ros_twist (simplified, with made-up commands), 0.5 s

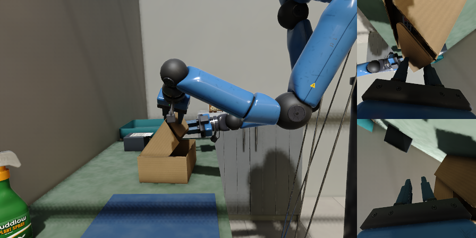R 543 -197 115, 99 4 -9, -9 79 -61, 26. L 560 22 199, 11 -75 -66, 96 -9 27, 40. Base. Camera 479 854 329, 8 -98 -16, -100 -7 -6

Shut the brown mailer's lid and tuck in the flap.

right_twist: {linear: {x: 0.097, y: -0.113, z: -0.037}, angular: {x: -0.66, y: -0.12, z: 0.17}}
right_gripper: {position: 0.026}
left_twist: {linear: {x: -0.021, y: 0.002, z: -0.029}, angular: {x: -0.03, y: -0.33, z: -0.06}}
left_gripper: {position: 0.040}
cmd_vel: {linear: {x: 0.000, y: 0.000}, angular: {z: 0.000}}
